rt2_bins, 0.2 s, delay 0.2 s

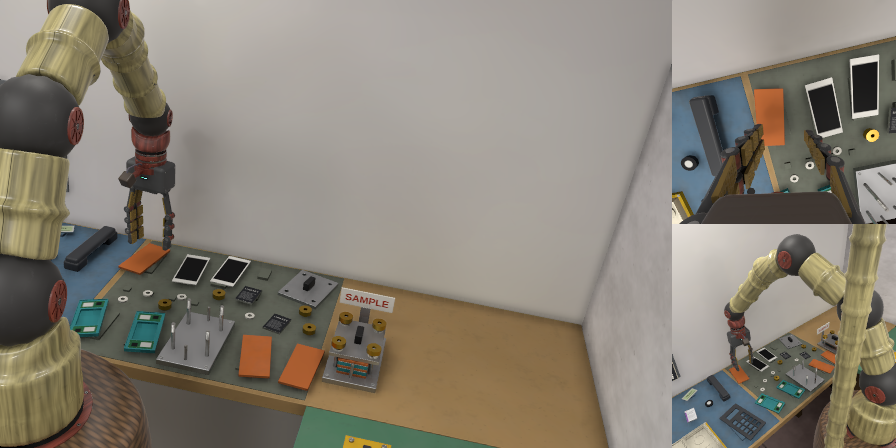R 577 292 81, -1 -2 -100, 20 -98 1, 65. Base. Camera -430 -691 883, 78 41 -47, 52 -85 12

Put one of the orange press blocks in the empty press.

0 129 133 123 128 129 127 130 128 128 128
